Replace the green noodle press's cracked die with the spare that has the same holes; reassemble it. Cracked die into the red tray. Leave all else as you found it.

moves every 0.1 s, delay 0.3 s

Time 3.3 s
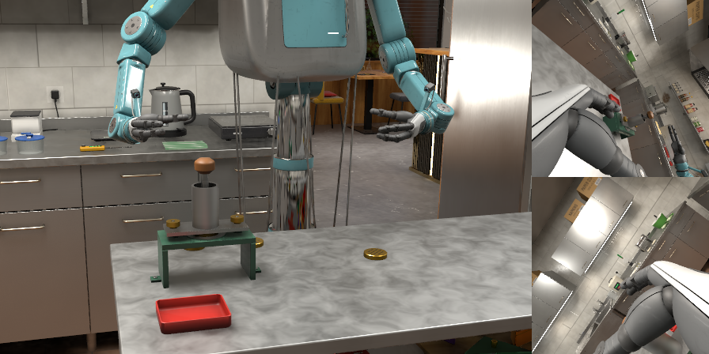C514 R446559620592483465465504406096t515488623i521606624m504606625e417513701 L572566675401487491496469595096t515512623i521394624m504394625e598529759

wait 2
R501500498499500502500
R504501495499501504500
R507502492498502506500
R509502490497502509500
R511502487497503512500
R514503484496503515500
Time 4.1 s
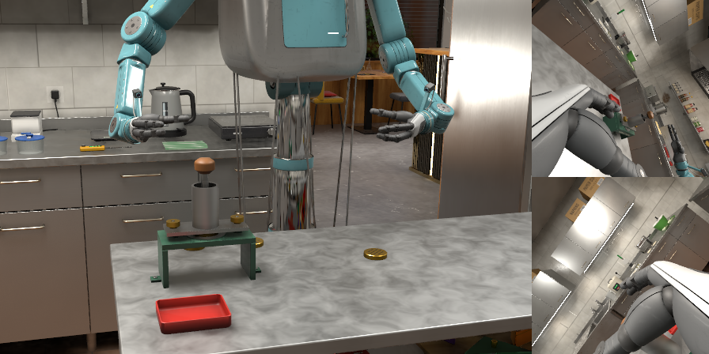C514 R447559619592486464464502407096t515488623i521606624m504606625e417513701 L572566675401487491496469595096t515512623i521394624m504394625e598529759

R516503482495503518500e500499496
R518503481495503520500e499499495
R520503480495503523500e500499496
R521502479494502525500e501500496
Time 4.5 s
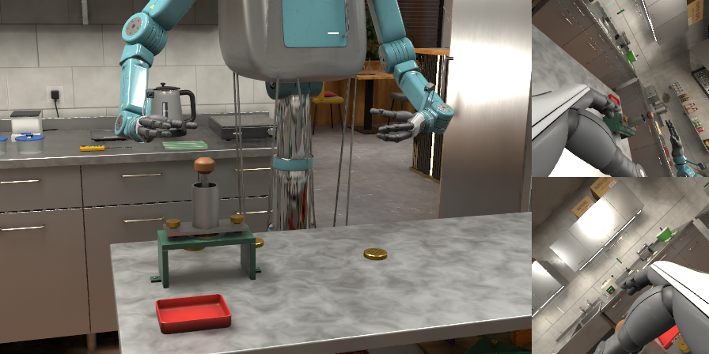C514 R452561613592501461462489408096t515488623i521606624m504606625e418514700 L572566675401487491496469595096t515512623i521394624m504394625e598529759

R522501479494501528500e501500495
R522500479494500530500e501500495
R523498480493498532500e502500494
R522497482493496533500e502501494
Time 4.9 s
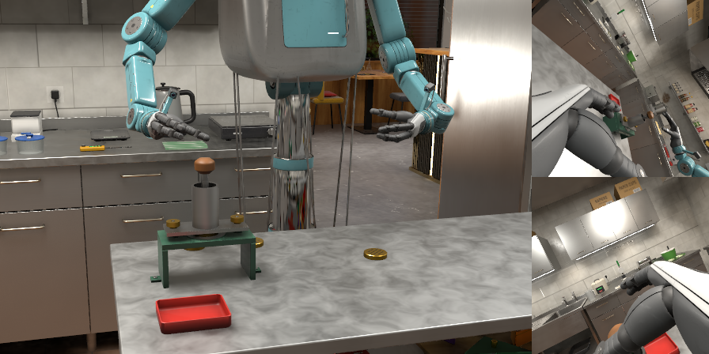C514 R461563604586529457466469411096t515488623i521606624m504606625e418513698 L572566675401487491496469595096t515512623i521394624m504394625e598529759

R522496484494494535500e501500493
R521494485495493536500e501500491
R519493487498491536500
R518493492501489534500e502498487
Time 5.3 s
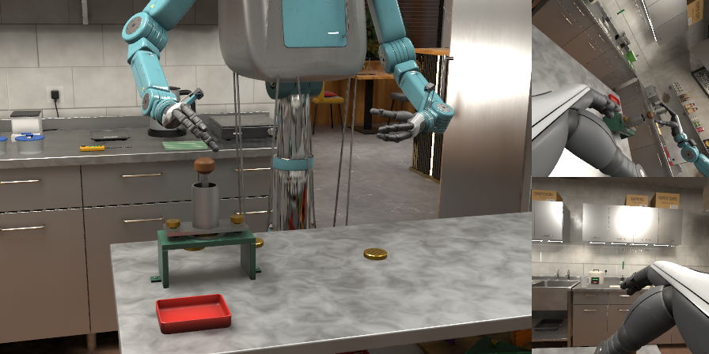C514 R469564596566560455488449415096t515488623i521606624m504606625e419514696 L572566675401487491496469595096t515512623i521394624m504394625e598529759

R516493498505487531500e502496485
R515493504508485528500e501495483
R514492510509482526500e500494482
R513491517510479525500e501493482
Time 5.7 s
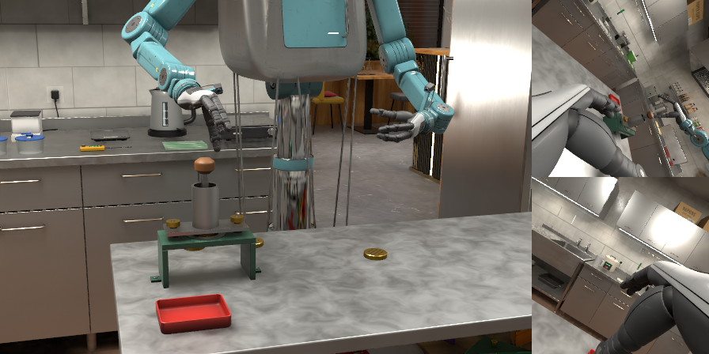C514 R476562591538583459522449417096t515488623i521606624m504606625e420513691 L572566675401487491496469595096t515512623i521394624m504394625e598529760

R511489523510476524500e501493483
R508486527510474523500e501493483
R505484530509472522500e500492484
R501482531509470520500e500492485
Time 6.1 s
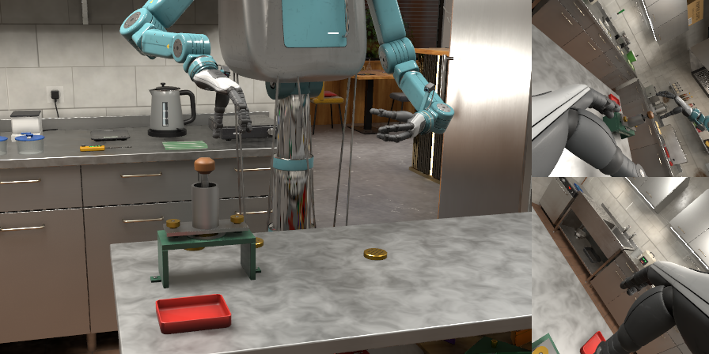C514 R481559597507597479562479425096t515488623i521606624m504606625e421511684 L572566675401487491496469595096t515512623i521394624m504394625e598529759

R498480531508469519500e501492486
R495476529507470517500e502493486
R496469524506472513500e503494486
R500456515502475506500e506496485
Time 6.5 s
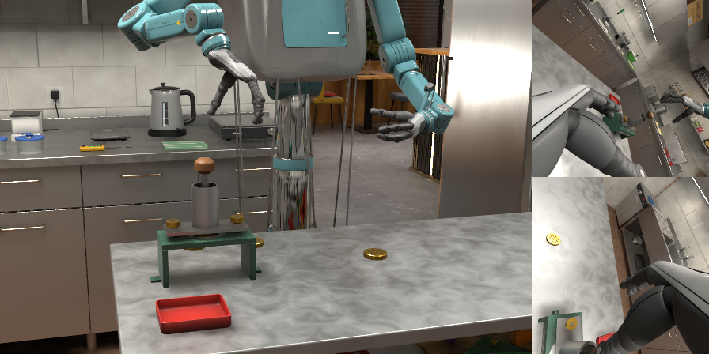C514 R482552610483598488590510457096t515488623i521606624m504606625e421508678 L572566675401487491496469595096t515512623i521394624m504394625e598529759

R506441504497481498500e509497485
R510437496494489491500e512500486
R510442493493495487500e512501489
R508451493493499487500e510502492
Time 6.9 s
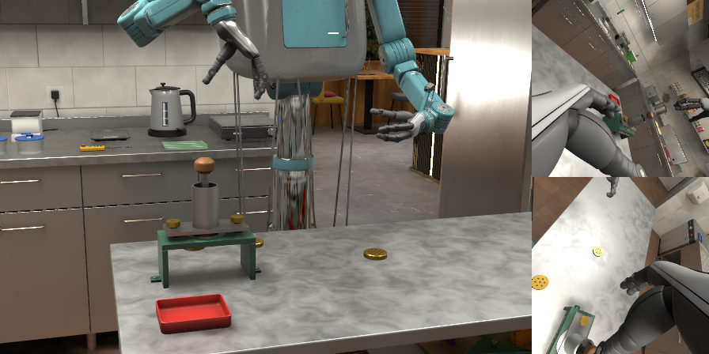C514 R481536618474595483597525495096t515488623i521606624m504606625e422505672 L572566675401487491496469595096t515512623i521394624m504394625e598529760

R505460495494500489500e508501493
R503469497495500491500e507502494
R501477498496500493500e505501496
R501485499497500496500e503500498
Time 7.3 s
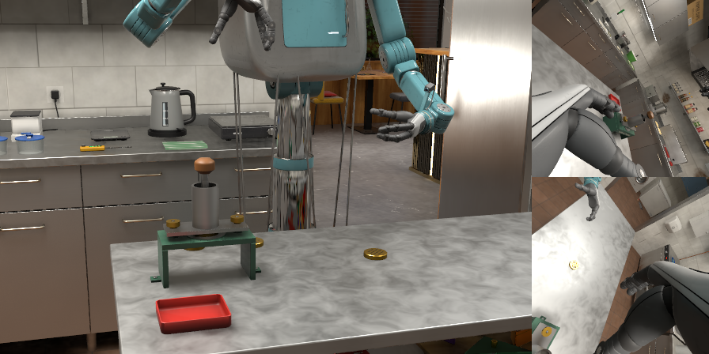C514 R485512616492595471600509500096t515488623i521606624m504606625e426505667 L572566675401487491496469595096t515512623i521394624m504394625e598529759

R500493500e502500499
R500498500e501500499
hold
hold
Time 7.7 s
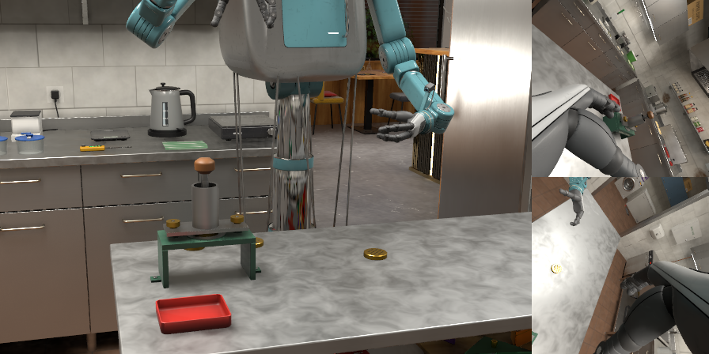C514 R486503615500594466600500501096t515488623i521606624m504606625e428506666 L572566675401487491496469595096t515512623i521394624m504394625e598529760

hold
B498497497
B492488487
B485478476
R494500501500500499500 B483474472
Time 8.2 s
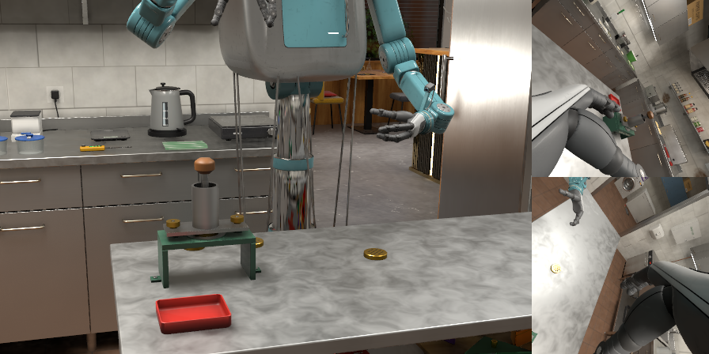C514 R486503615500594466600500500096t515488623i521606624m504606625e429506665 L572566675401487491496469595096t515512623i521394624m504394625e598529759

B486479479
hold
hold
hold
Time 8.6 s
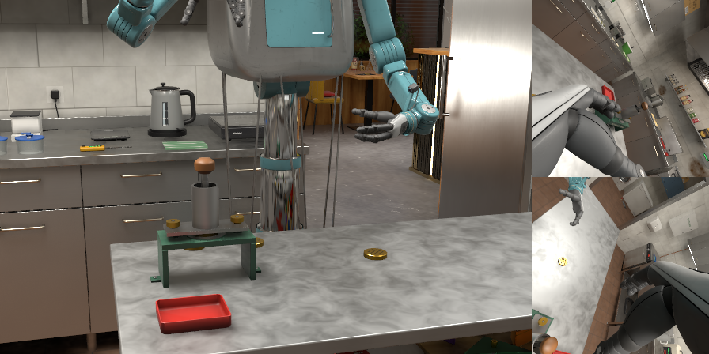C514 R466503619498594466600500494096t515488623i521606624m504606625e415506672 L555566673401487498502469595096t515512623i521394624m504394625e589529756

hold
R494501500
hold
hold
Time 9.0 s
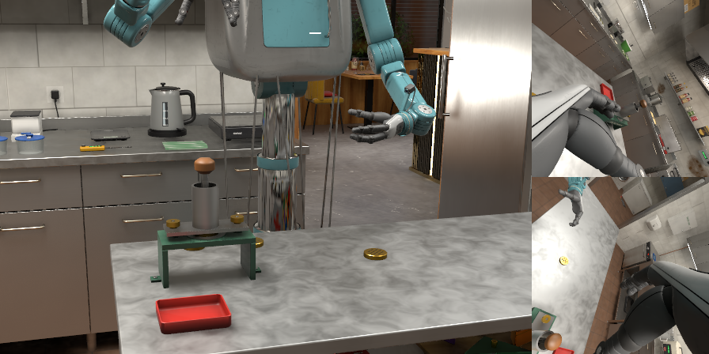C514 R466503619497594466600500493096t515488623i521606624m504606625e411506674 L556567673401487499503469595096t515512623i521394624m504394625e587529755

hold
hold
hold
hold
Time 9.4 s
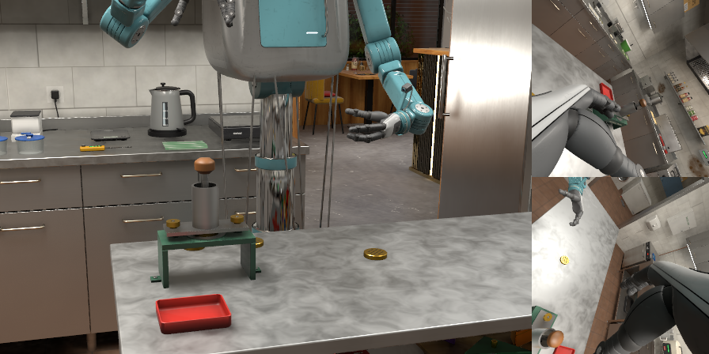C514 R465503619498594466600500493096t515488623i521606624m504606625e411506674 L554566673401487499503469595096t515512623i521394624m504394625e587529755

R499502500 L499502500
R501506500e492500501 L501506500e496507500
R502512500e487503502 L501512500e494515500
R500517500e488508501 L500517500e494521501
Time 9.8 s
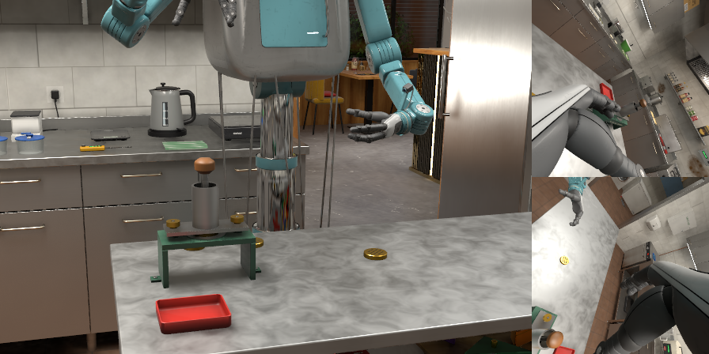C514 R465503619498594466600500493096t515488623i521606624m504606625e411506674 L554566673401487499503469595096t515512623i521394624m504394625e587529755

R499521500e490513502 L499521500e494523499
R499526500e490515504 L499526500e494523496
R500527500e491516505 L500528500e495522495
R501524500e493516503 L501524500e497522497
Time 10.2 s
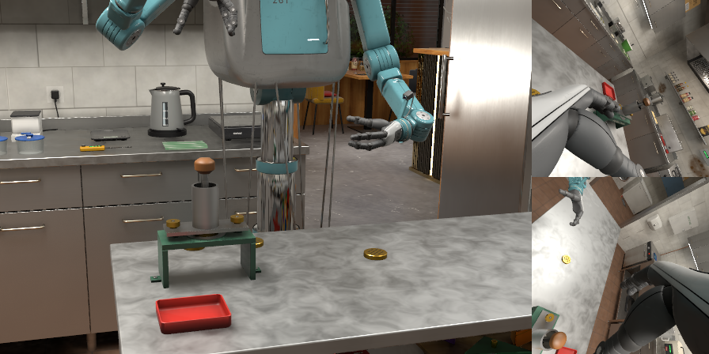C514 R465509619497594466600500493096t515488623i521606624m504606625e408508675 L555572673401487499503469595096t515512623i521394624m504394625e585534755

R500521500e495516501 L500521500e497522500
R500521500e495516500 L500521500e498522500
R500522500e496517501 L500522500e498522500
R500522500e496517501 L500522500e498522499
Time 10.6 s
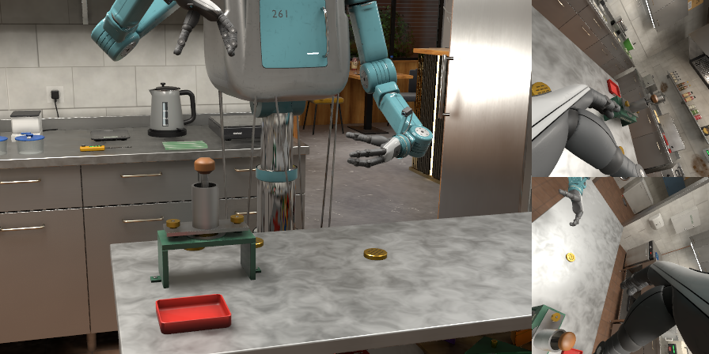C514 R465520619498594467600500493096t515488623i521606624m504606625e404514676 L555583673401487499503469595096t515512623i521394624m504394625e583544753

R500520500e496516500 L500520500e498522500
R500520500e496517500 L500520500e498522500
R500521500e496517500 L500521500e498522500
R500522500e496517501 L500522500e498522500
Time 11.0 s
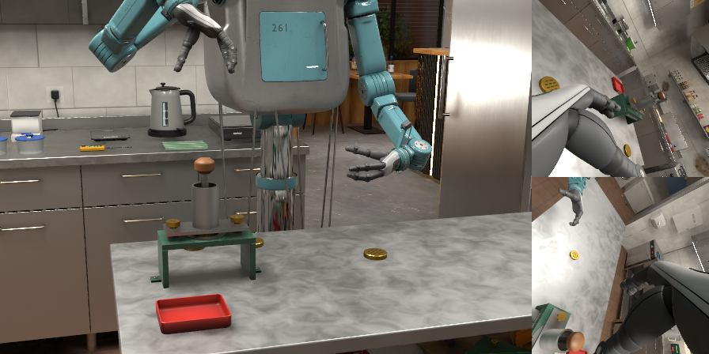C514 R465528619498594467600500493096t515488623i521606624m504606625e402521677 L555591673401487499503469595096t515512623i521394624m504394625e582553753

R500521500e496517500 L500521500e498522500
R500521500e496517500 L500521500e498522500
R500521500e496517500 L500521500e498522500
R500521500e496516500 L500522500e498522500
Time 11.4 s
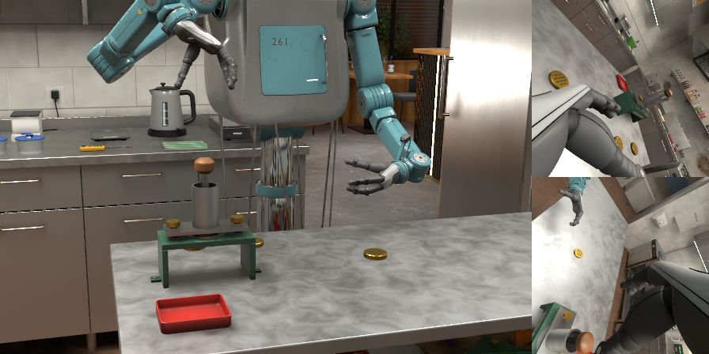C514 R465538619498594467600500493096t515488623i521606624m504606625e400529677 L555601673401487499503469595096t515512623i521394624m504394625e581563753

R500521500e496516500 L500521500e497522500
R500520500e495515500 L500520500e497522501
R499516500e495512498 L500516500e497522503
R500510500e495507498 L500511500e497518504
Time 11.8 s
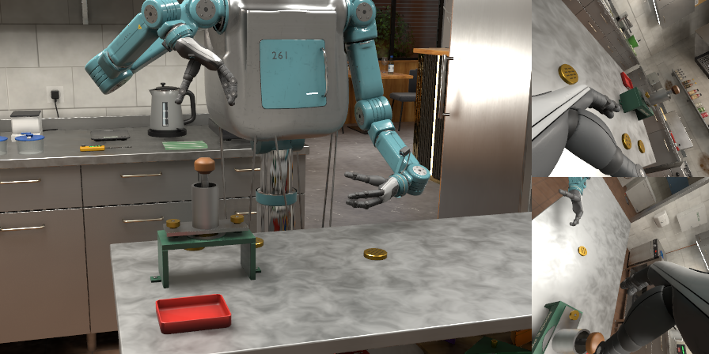C514 R465547619498594466600500493096t515488623i521606624m504606625e399536677 L555611673401487499503469595096t515512623i521394624m504394625e580572753

R500505500e496501499 L500505500e497509502
hold
hold
hold
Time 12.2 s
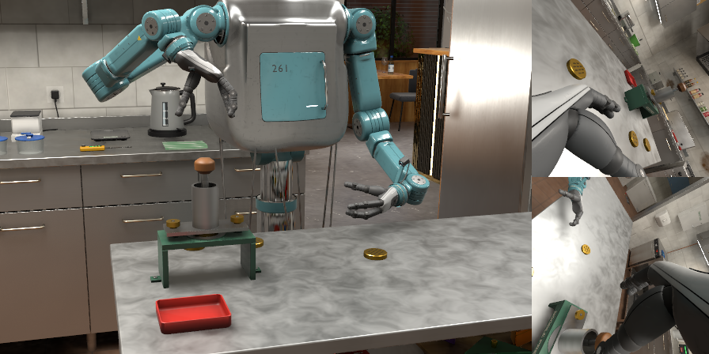C514 R465553619498594466600500493096t515488623i521606624m504606625e397541676 L555616673401487499503469595096t515512623i521394624m504394625e579581754

hold
R501498494500500498500t500504501i500496501m500496500
R501498487501499497500t500510501i500490501m500490500
R502506476501498496500t500511501i500488501m500488500
R503515468501499497500t500512500i500488500m500488500
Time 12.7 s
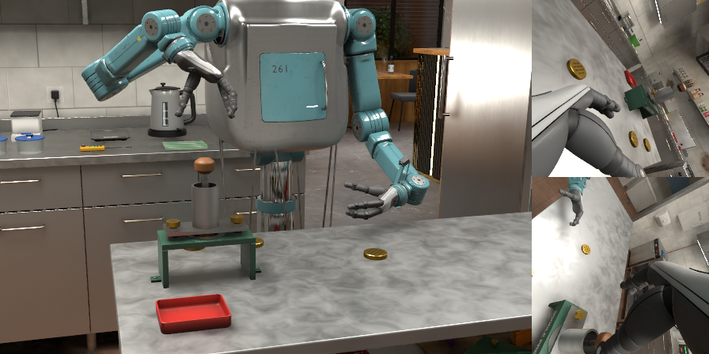C514 R465553619498594467600500493096t515488623i521606624m504606625e396540677 L555616673401487499503469595096t515512623i521394624m504394625e579581754

R504522464500500499500t500503500i500501500m500499500
R503525465499501502500t500516501i500491501m500495500
R503524473499501504500t500503500i500498500m500498500
R502520483498501504500t500503500i500497500m500495500
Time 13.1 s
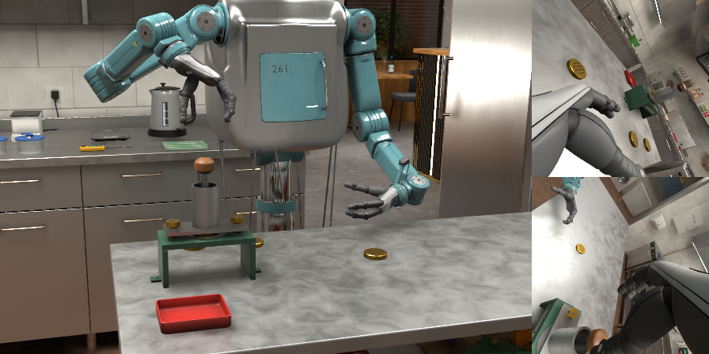C514 R466556610503595468600495495079t515499624i521593626m504595625e399541672 L555616673401487499503469595096t515512623i521394624m504394625e579581754

R501511492i500500499m500496500
R500504497499501501500t501517499i500491500m500494500
Rt500499500i500500499m500498500
R500500500i500501500
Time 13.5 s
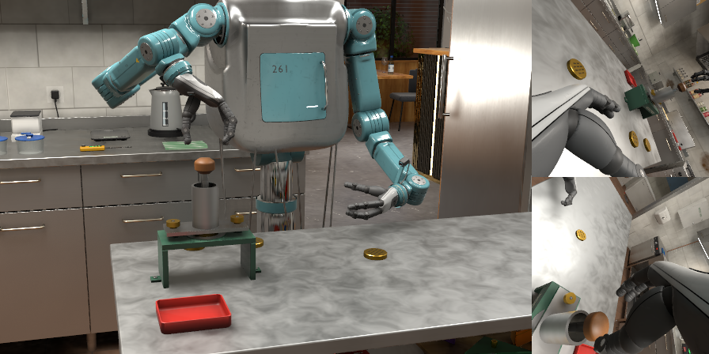C514 R467565599499594467600499494068t515507625i521589626m504591625e405544667 L555616673401487499503469595096t515512623i521394624m504394625e579581754

Rt499491500i500504500
R499501500t500503500i500496500m500497500
R498507498t500503500i500495500m500495500
R498513495t500504500
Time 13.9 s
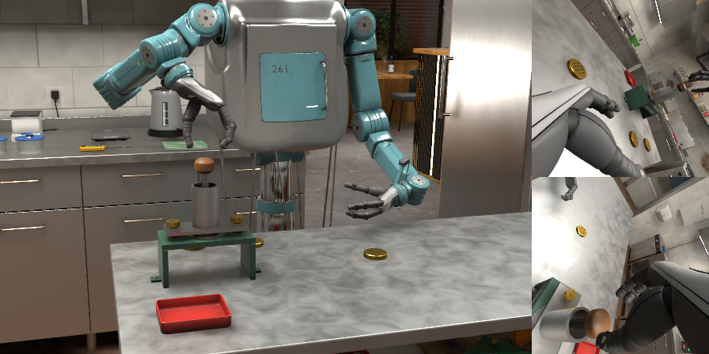C514 R467566598497594466600500493062t515510625i521587625m504587625e406544667 L555616673401487499503469595096t515512623i521394624m504394625e579581754

R498516493t500499500i500499500m500499500
R497515494500501500500t501514498i500491499m500496499
R497513495t500500499i500498500m500498500
R497512496t500509499i500493499m500495499
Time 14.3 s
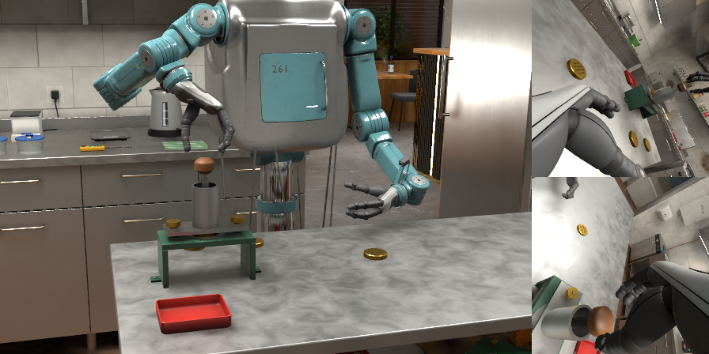C514 R467569597497594466600500493058t515510625i521584625m504583625e406545667 L555616673401487499503469595096t515512623i521394624m504394625e579581754

R499509496t499496500i500502500m500500501
R500507497i500502500m500501500
hold
hold
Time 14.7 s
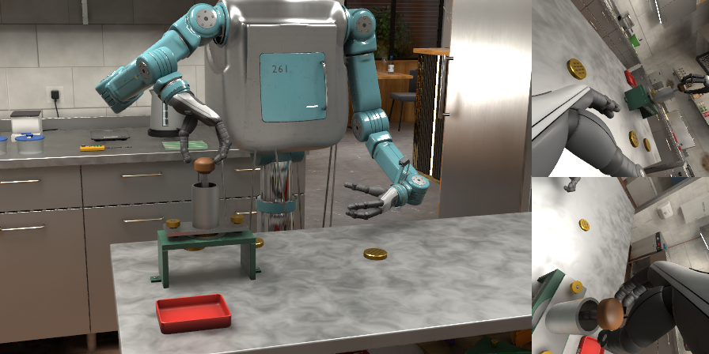C514 R465575595497594467600500492049t516515624i521579625m504580625e407547668 L555616673401487499503469595096t515512623i521394624m504394625e579581754

hold
hold
Rt500503500i500497500m500498500
Rt500505500i500495500m500495500
hold
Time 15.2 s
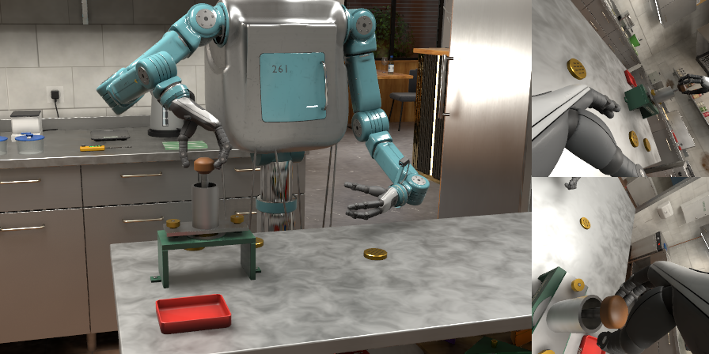C514 R465576594497594466600500492052t515514624i521581625m504581625e408547668 L555616673401487499503469595096t515512623i521394624m504394625e579581754

Rt500504500i500501500m500495500
Rt500503500i500502500m500495500
Rt500503500i500502500
Rt500503500m500495500
Rt500503500m500501500
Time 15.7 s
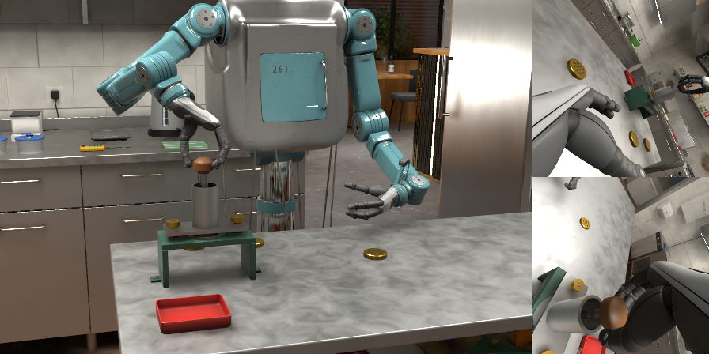C514 R465576594497594466600500492043t515518624i521578625m504576625e408547668 L555616673401487499503469595096t515512623i521394624m504394625e579581754

Rt500503500
Ri500497500m500498500
Rt501512498i500491499m500494499
Rt502521495i499485498m500490498
Rt502524493i499485497m500490497
